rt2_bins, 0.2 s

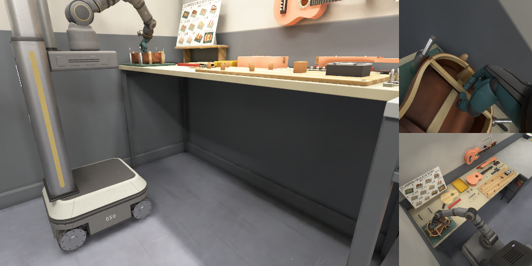R 506 303 869, 1 -2 -100, 3 100 -2, 0, tips 15 29 91, 16 46 92, 5 38 54. Base. Camera -249 -1255 877, 59 74 -32, 78 -62 -1

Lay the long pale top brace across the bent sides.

0 128 128 128 128 128 128 245 128 125 128 128 130 128 128 128 128 128 128 128
